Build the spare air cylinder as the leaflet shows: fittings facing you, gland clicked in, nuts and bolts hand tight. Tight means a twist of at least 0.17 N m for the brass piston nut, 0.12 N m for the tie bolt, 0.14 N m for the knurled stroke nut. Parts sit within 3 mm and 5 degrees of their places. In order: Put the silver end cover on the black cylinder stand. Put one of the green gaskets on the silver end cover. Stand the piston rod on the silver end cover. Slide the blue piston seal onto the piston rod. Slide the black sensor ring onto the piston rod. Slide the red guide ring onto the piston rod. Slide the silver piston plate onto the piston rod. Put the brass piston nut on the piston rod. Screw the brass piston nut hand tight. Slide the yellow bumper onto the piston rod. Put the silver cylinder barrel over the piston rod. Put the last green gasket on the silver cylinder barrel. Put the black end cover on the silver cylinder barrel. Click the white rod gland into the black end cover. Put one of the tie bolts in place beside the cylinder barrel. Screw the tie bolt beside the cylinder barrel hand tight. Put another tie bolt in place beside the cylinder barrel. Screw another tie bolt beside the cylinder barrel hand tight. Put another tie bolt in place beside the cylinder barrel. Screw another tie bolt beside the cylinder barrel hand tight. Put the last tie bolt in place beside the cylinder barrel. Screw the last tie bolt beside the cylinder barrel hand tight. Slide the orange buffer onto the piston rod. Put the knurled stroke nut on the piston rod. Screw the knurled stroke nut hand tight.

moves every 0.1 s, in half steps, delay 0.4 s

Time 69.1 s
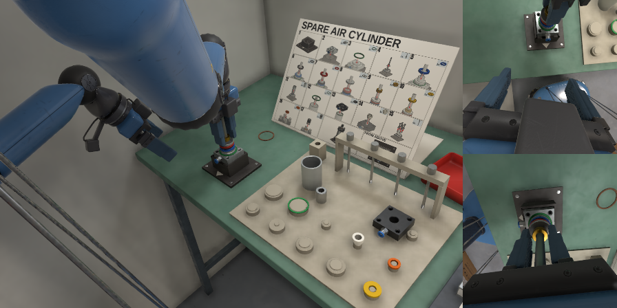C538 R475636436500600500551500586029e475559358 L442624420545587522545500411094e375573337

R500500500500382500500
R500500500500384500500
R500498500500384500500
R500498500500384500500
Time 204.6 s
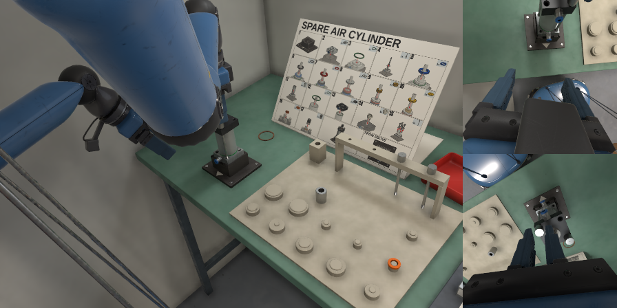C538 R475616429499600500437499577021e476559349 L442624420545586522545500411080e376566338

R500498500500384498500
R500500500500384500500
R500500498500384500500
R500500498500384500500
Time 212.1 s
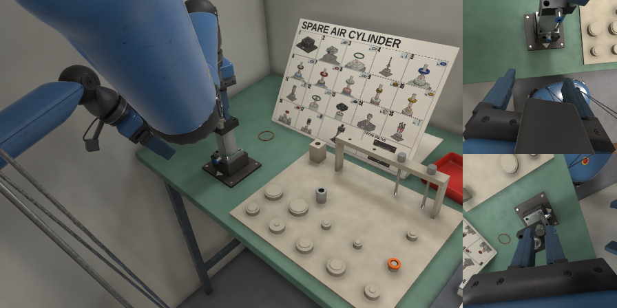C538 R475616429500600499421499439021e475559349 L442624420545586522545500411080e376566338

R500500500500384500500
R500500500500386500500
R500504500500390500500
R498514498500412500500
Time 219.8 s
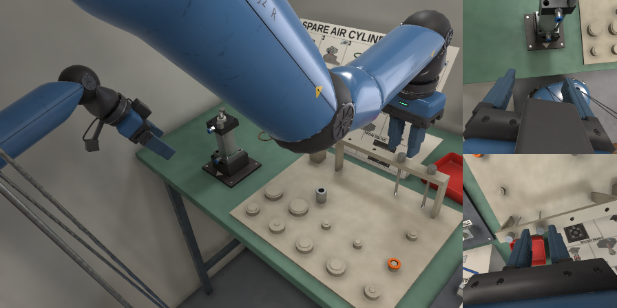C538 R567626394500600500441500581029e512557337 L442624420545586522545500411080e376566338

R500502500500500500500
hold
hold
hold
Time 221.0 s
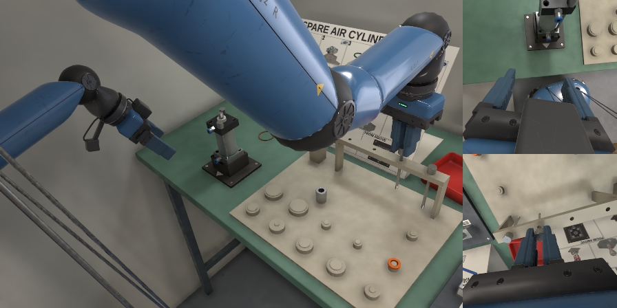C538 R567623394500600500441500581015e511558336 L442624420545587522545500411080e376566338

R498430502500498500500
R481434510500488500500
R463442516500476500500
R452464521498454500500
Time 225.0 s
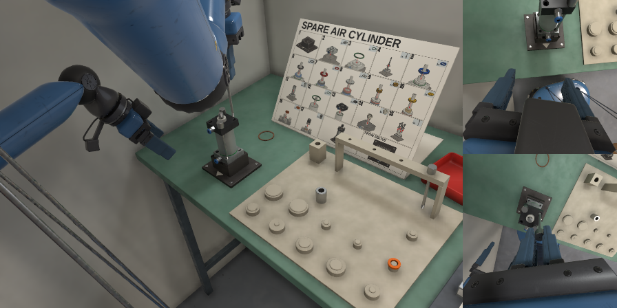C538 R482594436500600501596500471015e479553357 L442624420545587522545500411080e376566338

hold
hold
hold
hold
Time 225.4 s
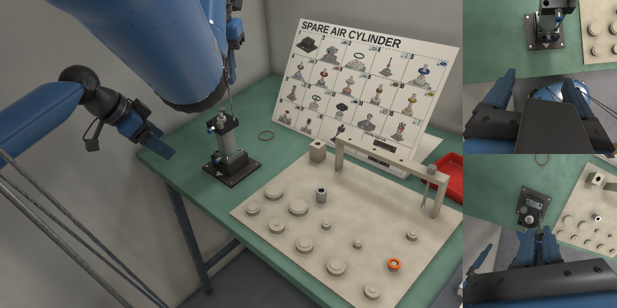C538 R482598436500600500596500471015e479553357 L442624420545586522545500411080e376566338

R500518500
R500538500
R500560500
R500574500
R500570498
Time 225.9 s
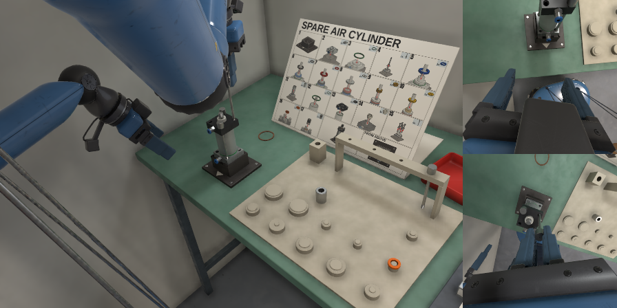C538 R482599436500600499596500471015e479553357 L442624420545586522545500411080e376566338

R500554500
R500536500
R500522500
R500510500
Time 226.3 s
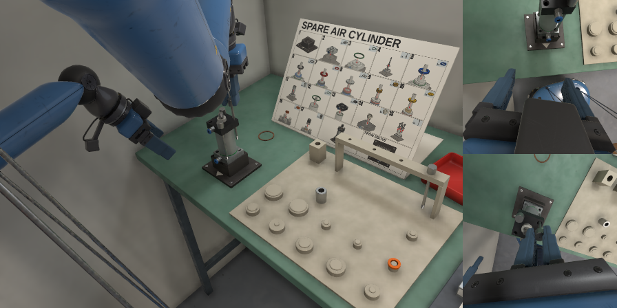C538 R482614436500600499596500471015e479554356 L442624420545587522545500411080e376566338

hold
hold
hold
R500502500500548502500
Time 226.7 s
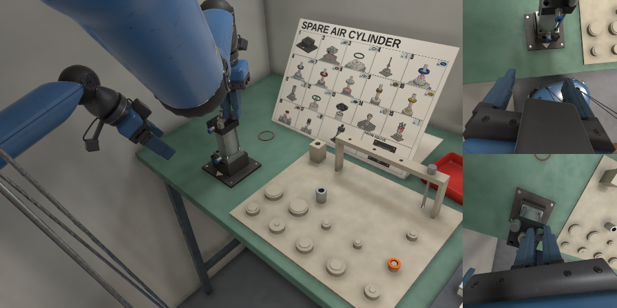C538 R482619436500600500596500471015e479554356 L442624420545586522545500411080e376566338

R500504500500596500500
R500504500500614500500
R500504500500614500500
R500504500500614500500
R500504500500616500500
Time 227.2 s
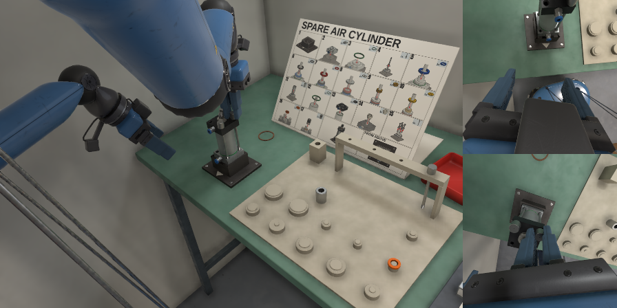C538 R482619436500600500586500449015e479554356 L442624420545586522545500411080e376566338

R500504500500616500500
R500504500500614500500
R500504500500614500500
R500504500500616500500
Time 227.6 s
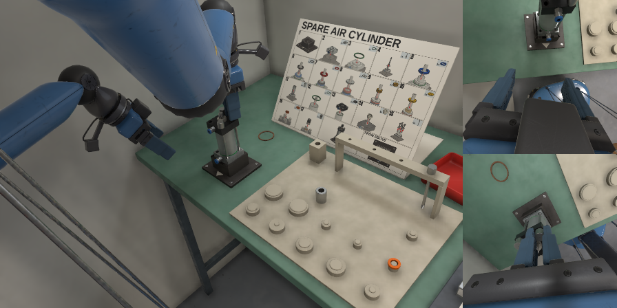C538 R482620436500600500517500402015e479554356 L442624420545586522545500411080e376566338

R500504500500616500500
R500504500500614500500
R500504498500614500500
R500504498500614500500
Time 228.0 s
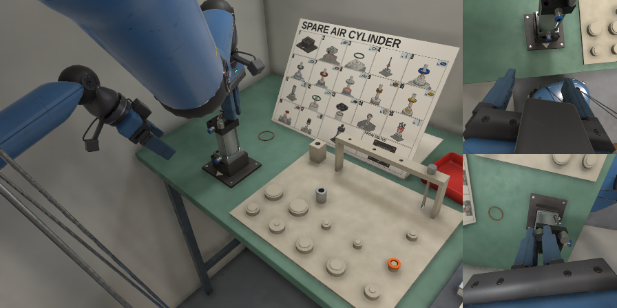C538 R482620436500600500436500423015e479554356 L442624420545586522545500411080e376566338

R500504498500616500500
R500504498500616500500
R500504498500614500500
R500504498500614500500
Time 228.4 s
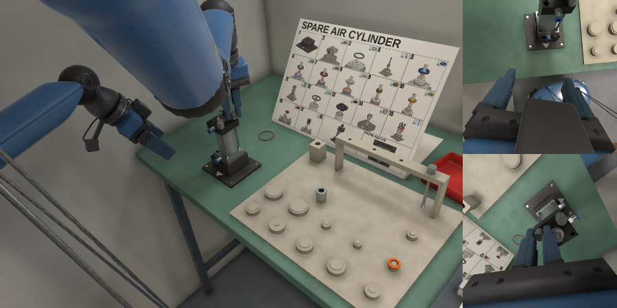C538 R482620436500600501400500498015e478554356 L442624420545586522545500411080e376566338

R500504498500616500500
R500504498500616500500
R500504500500614500500
R500504500500614500500
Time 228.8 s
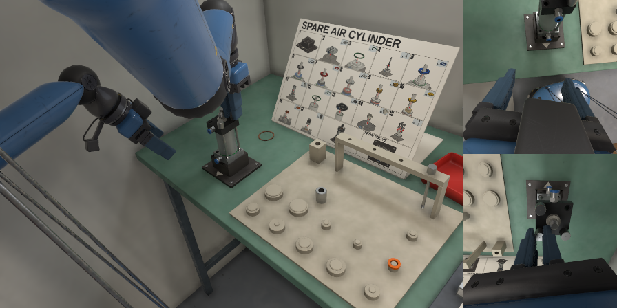C538 R483620436501600500434500575015e478554356 L442624420545586522545500411080e376566338

R500504500500616500500
R500504500500608500515
R500504500500568500506
hold
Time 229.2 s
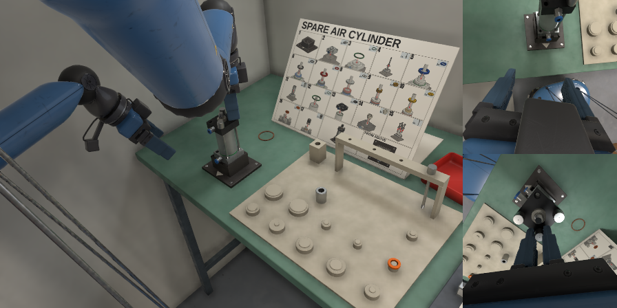C538 R483620436501600500514500599015e479553356 L442624420545586522545500411080e376566338

R500504500500504500500
hold
hold
R498500498500498500500
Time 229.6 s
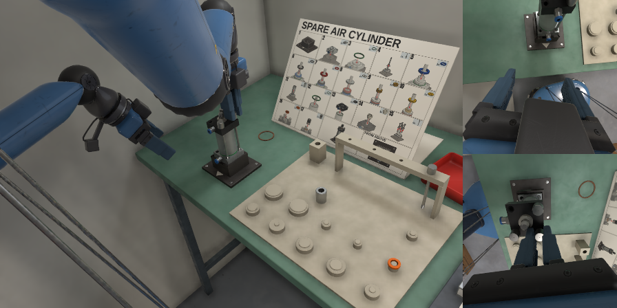C538 R483620436500600499569500573015e479553357 L442624420545586522545500411080e376566338

R498490500500482500500
R500480500500458500500
R500482500500426500500
R500492498500398500500
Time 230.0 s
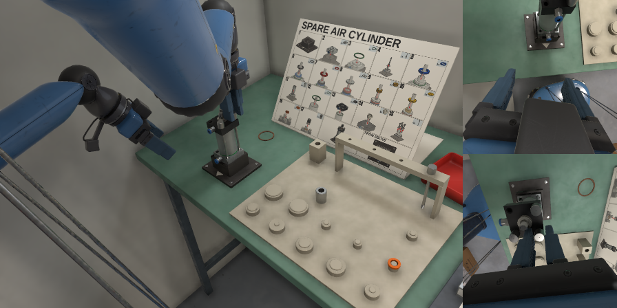C538 R483620436500600500569500572020e479554356 L442624420545586522545500411080e376566338

R500498498500386500500
R500500500500384500500
R500500500500384500500
R500500500500386500500
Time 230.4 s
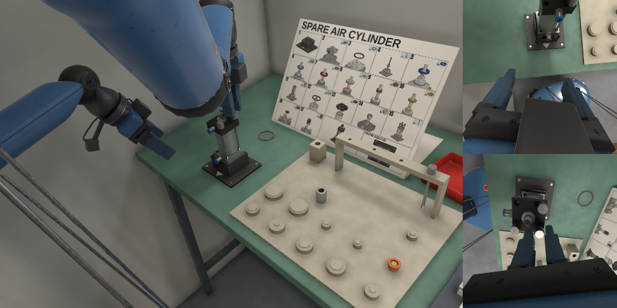C538 R482617436500600500533500594021e478554356 L442624420545587522545500411080e376566338

R500500500500386500500
R500500500500384500500
R500500500500382500500
R500500498500384500500
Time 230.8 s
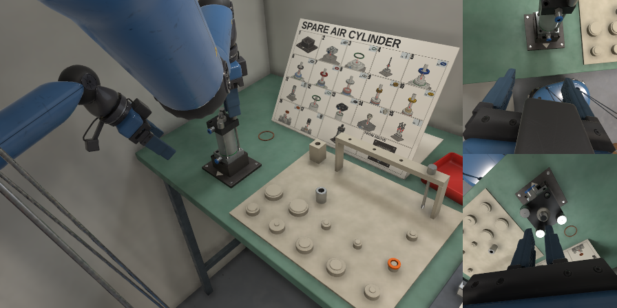C538 R483617436501600500449500586021e478554356 L442624420545587522545500411080e376566338

R500498500500384500500
R500498500500384500500
R500500500500384500500
R500500500500384500500
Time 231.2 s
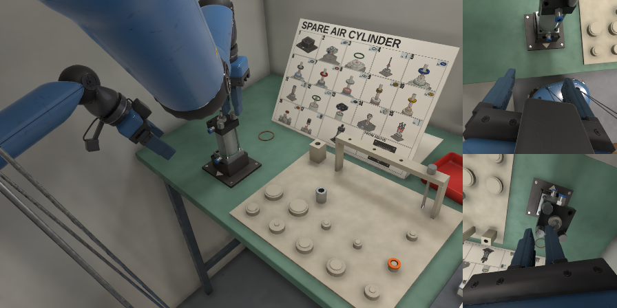C538 R483617436500600501403500526021e479554355 L442624420545587522545500411080e376566338

R498500498500384500500
R500498500500384500500
R500500500500384498500
R500500500500384500500
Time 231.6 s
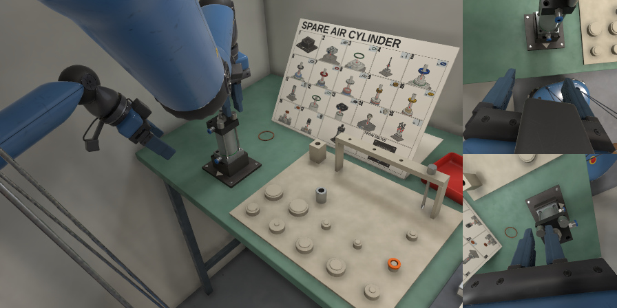C538 R483617436499600500425500434021e479554356 L442624420545587522545500411080e376566338

R500500498500384500500
R500498500502384500500
R500500500500384500500
R500504500500390500500
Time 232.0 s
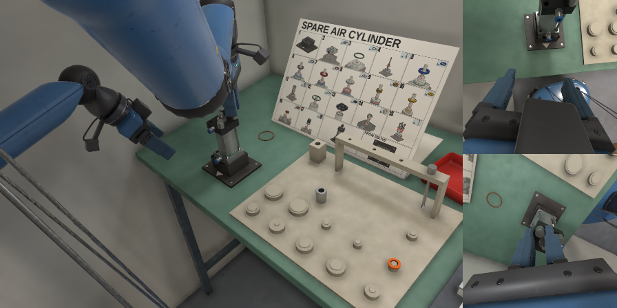C538 R482617436500600500503500400021e479554356 L442624420545586522545500411080e376566338

R500510500500414500500
R500516498500442500490
R500510500500472500500
R500504500500492500500
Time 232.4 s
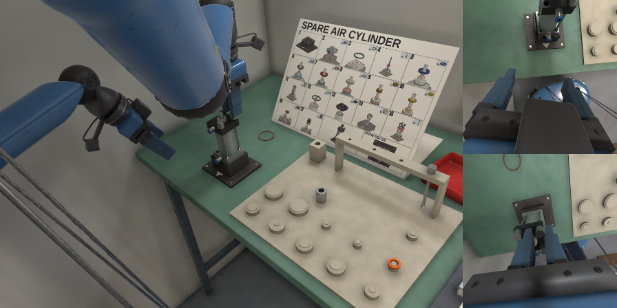C538 R483617436500600500579500439021e479554356 L442624420545587522545500411080e376566338

hold
hold
hold
R500500500500508500495
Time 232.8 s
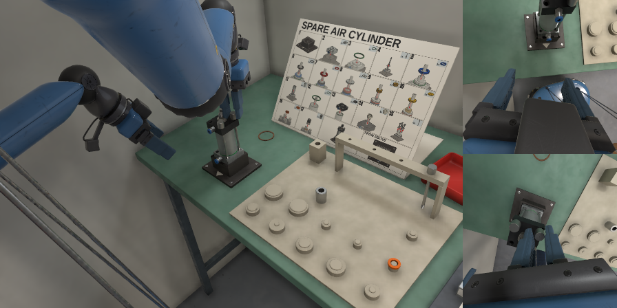C538 R483619436500600499596500471015e479554356 L442624420545587522545500411080e376566338

R500500500500548500500
R500500500500590500500
R500500500500610500500
R500500500500614500500
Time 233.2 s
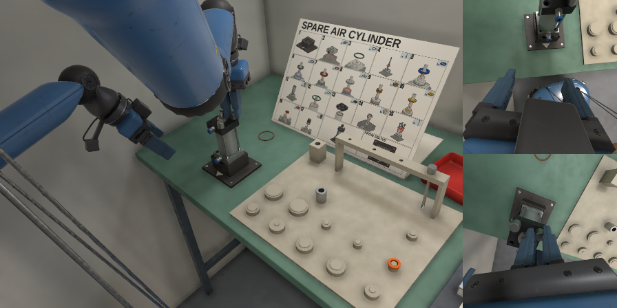C538 R482619436500600499595500469015e479553356 L442624420545586522545500411080e376566338

R500500500500614500500
R500500500500614500500
R500500500500614500500
R500500500500614500500
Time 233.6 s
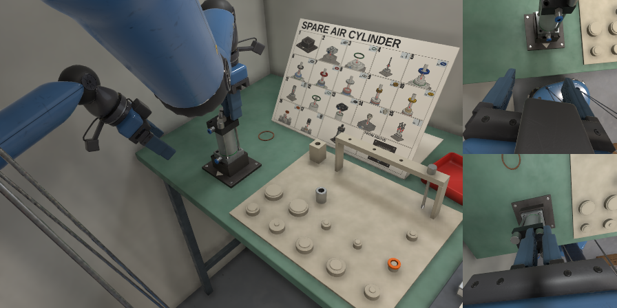C538 R482619436500600500547500412015e479554356 L442624420545586522545500411080e376566338

R500500500500614500500
R500500500500614500500
R500500500500614500500
R500500500500614500500
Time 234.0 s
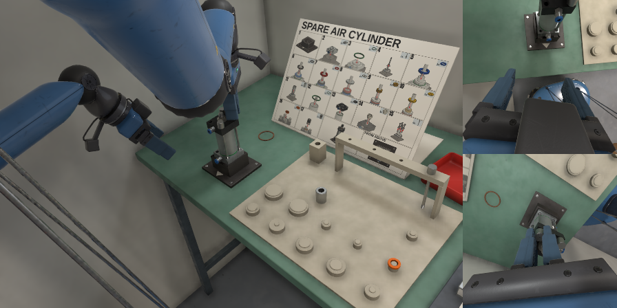C538 R482619436499600500464500407015e479554356 L442624420545586522545500411080e376566338

R500500500500614500500
R500500500500614500500
R500500500500614500500
R500500500500614500500
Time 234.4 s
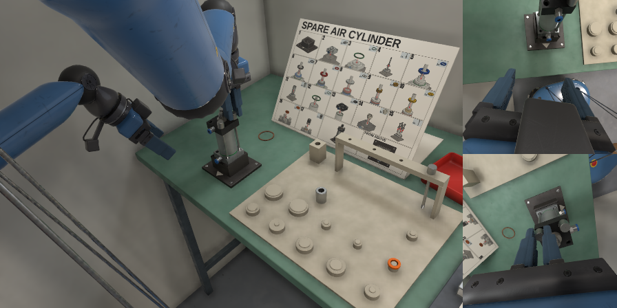C538 R482620436500600501406500467015e479554356 L442624420545586522545500411080e376566338

R500500500498614500500
R500500500498614500500
R500500500500614500500
R500500500500614500500
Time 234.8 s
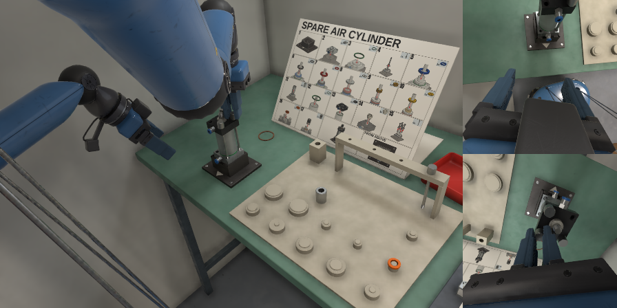C538 R482620436500600501414500550015e479554356 L442624420545586522545500411080e376566338

R500500500500614500500
R500500500500614500500
R500500500500614500500
R500500500500606500514
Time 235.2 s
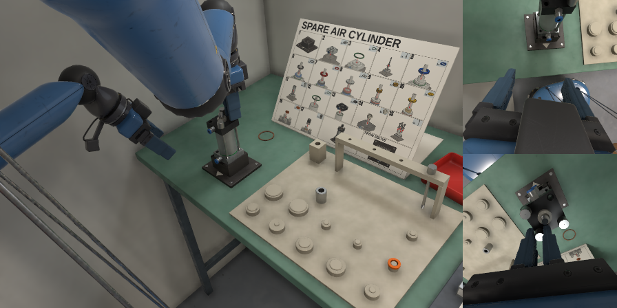C538 R482620436500600500482500598015e479554356 L442624420545587522545500411080e376566338

R500500500500566500506
hold
R500500500500504500500
hold
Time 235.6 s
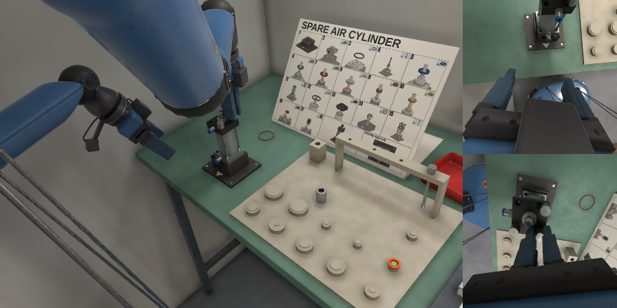C538 R482620436500600500562500579015e479554356 L442624420545586522545500411080e376566338

hold
hold
hold
R500488498500480500500
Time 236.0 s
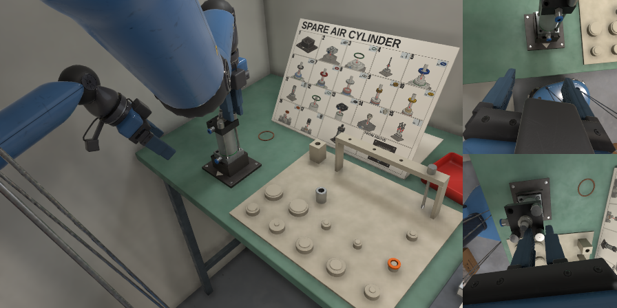C538 R483620436500600500570500572021e479554356 L442624420545587522545500411080e376566338

R500478500500456500500
R500482500500424500500
R500492500500398500500
R500498500500388500500
R500498500500384500500
R500498500500384500500
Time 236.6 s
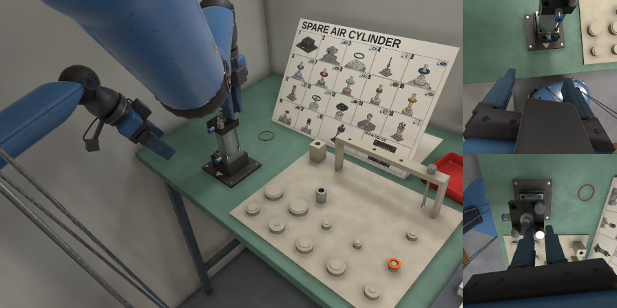C538 R483617436500600500551500586021e479554356 L442624420545587522545500411080e376566338

R500500500500384500500
R500500500500384500500
R500500500500384500500
R500500500500386500500
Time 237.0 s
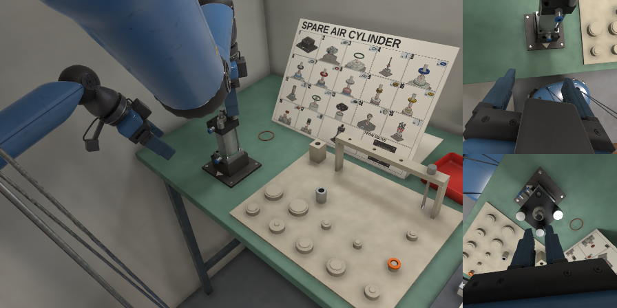C538 R483616436500600500468500595021e479554356 L442624420545587522545500411080e376566338

R500500498500384500500
R500500498500384500500
R500498500500384500500
R500498500500384500500
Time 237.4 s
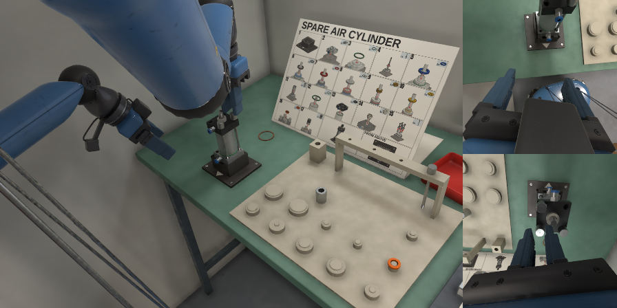C538 R483616436500600500407500537021e479554356 L442624420545587522545500411080e376566338

R500500500500384500500
R500500500500384500500
R500500500500384500500
R500500500500384500500
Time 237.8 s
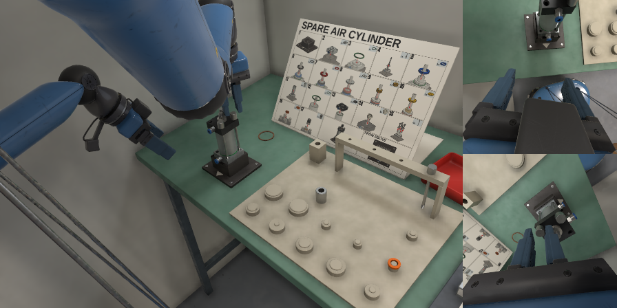C538 R483616436500600500412500452021e479554356 L442624420545587522545500411080e376566338

R500500500500384500500
R500498500500384500500
R500498498500386500500
R498500500500386500500
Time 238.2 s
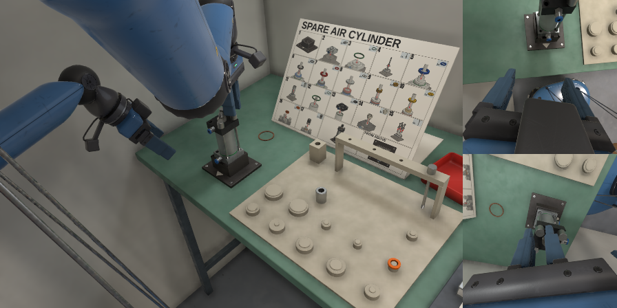C538 R483616436500600500482500402021e479554356 L442624420545587522545500411080e376566338

R500504500500388500500
R500512500500412502500
R500522496500444502490
R499522494500472500500
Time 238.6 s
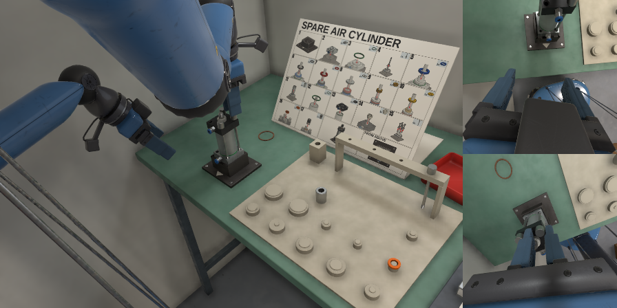C538 R483616436500600500564500423021e479554356 L442624420545587522545500411080e376566338

hold
hold
hold
hold
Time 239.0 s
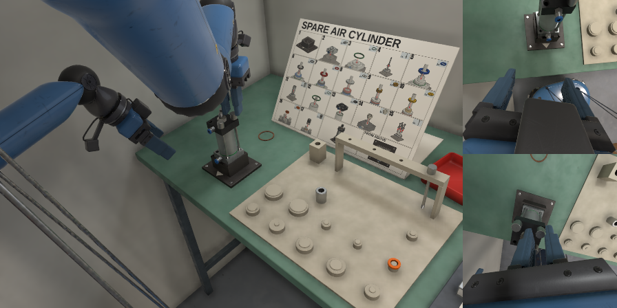C538 R482619435499600499595501469021e479554356 L442624420545586522545500411080e376566338

hold
hold
R500498500500508500495
R500498500500548500500
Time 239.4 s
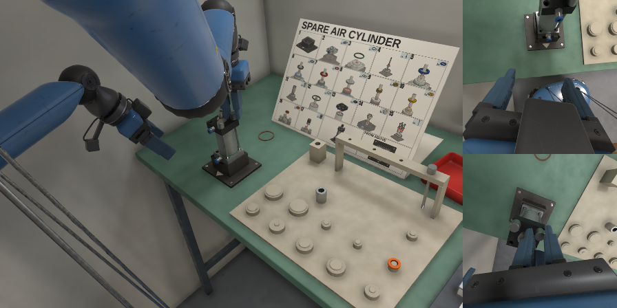C538 R482620436500600500596500471015e479554356 L442624420545587522545500411080e376566338

R500498500500590500500
R500498500500610500500
R500500500500614500500
R500500500500614500500
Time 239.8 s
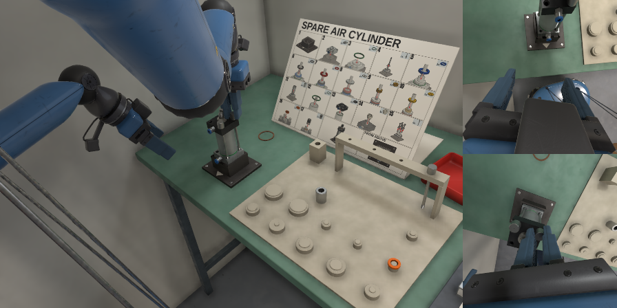C538 R482620436500600500590500456015e479554356 L442624420545587522545500411080e376566338

R500500500500612500500
R500500500500614500500
R500500500500614500500
R502500500500614500500
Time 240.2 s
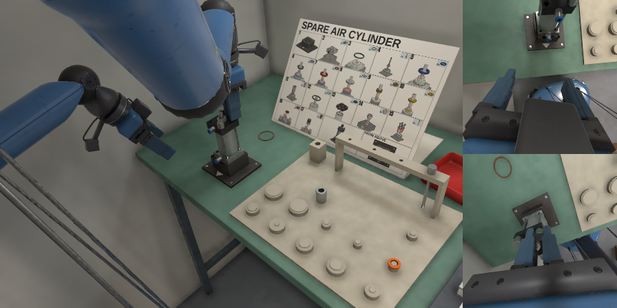C538 R482620436500600500527500404015e479554356 L442624420545586522545500411080e376566338

R502500500500614500500
R500500500500614500500
R500500500500614500500
R500500498500614500500
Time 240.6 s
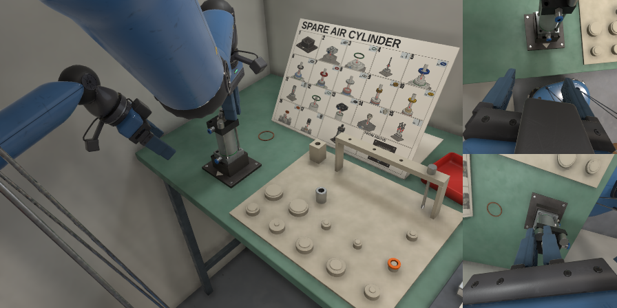C538 R482620436500600500445500417015e479554356 L442624420545587522545500411080e376566338

R500500498500614500500
R500500498500614500500
R500500498500614500500
R500500498500612500500
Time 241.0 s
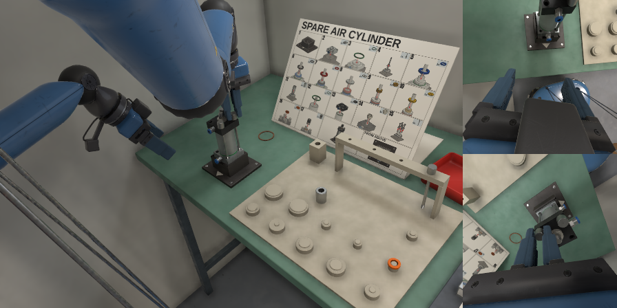C538 R482620436500600500401500488015e479554356 L442624420545587522545500411080e376566338

R500500500500614500500
R500500500500614500500
R500500500500614500500
R500500500500614500500
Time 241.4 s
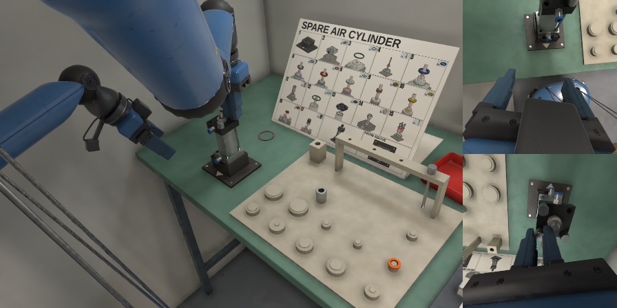C538 R483620436501600500426500568015e479554356 L442624420545587522545500411080e376566338

R500500500500614500500
R500500500500614500500
R500500500500606500515
R500500500500566500506
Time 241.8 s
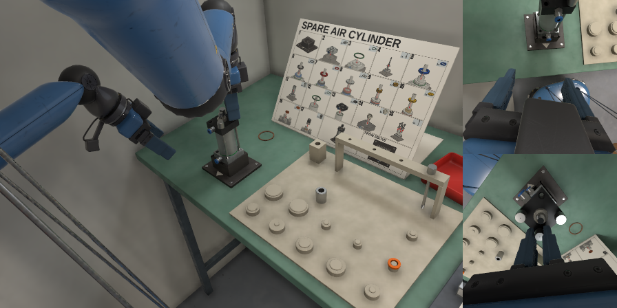C538 R483620436500600500504500600015e479554356 L442624420545586522545500411080e376566338

hold
hold
R500500500500500500500
hold
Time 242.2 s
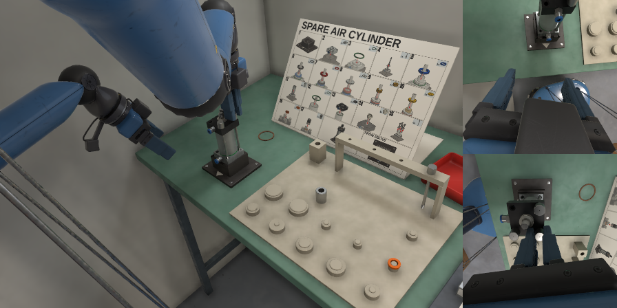C538 R483620436500600500568500573015e479554356 L442624420545586522545500411080e376566338

R500498500500496500500
R500488500500480500500
R500478500500458500500
R500482500500426500500
